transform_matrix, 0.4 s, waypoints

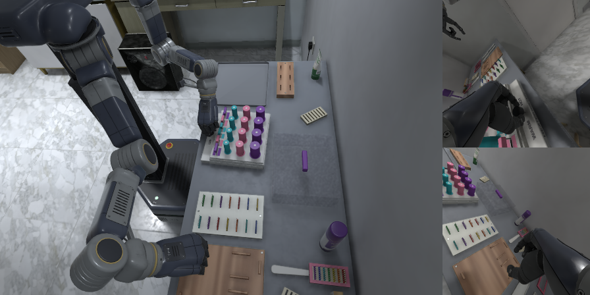R 372 -632 247, 0 0 -100, 92 40 0, 17, tips 15 24 124, 15 69 126, 6 44 74, -10 40 66, -21 39 60. L 321 -124 53, 11 -1 -99, 10 99 0, 9, tips 16 -30 124, 15 -64 126, 7 -44 66, -10 -42 59, -21 -41 53. Base. Camera 529 -756 881, -15 55 -82, 99 9 -12
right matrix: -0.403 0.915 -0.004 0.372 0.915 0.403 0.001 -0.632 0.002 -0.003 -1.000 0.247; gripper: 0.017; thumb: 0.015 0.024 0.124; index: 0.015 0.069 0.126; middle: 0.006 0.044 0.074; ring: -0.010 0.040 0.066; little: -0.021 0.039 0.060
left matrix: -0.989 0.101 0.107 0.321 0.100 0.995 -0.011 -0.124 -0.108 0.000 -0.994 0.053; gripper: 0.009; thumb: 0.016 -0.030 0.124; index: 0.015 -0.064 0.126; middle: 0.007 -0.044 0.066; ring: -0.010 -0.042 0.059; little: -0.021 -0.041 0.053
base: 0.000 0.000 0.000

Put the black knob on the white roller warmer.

right middle: 0.006 0.044 0.073
left matrix: -0.989 0.101 0.108 0.319 0.101 0.995 -0.010 -0.124 -0.108 0.001 -0.994 0.050; gripper: 0.000; thumb: 0.016 -0.035 0.123; index: 0.016 -0.058 0.124; middle: 0.007 -0.044 0.065
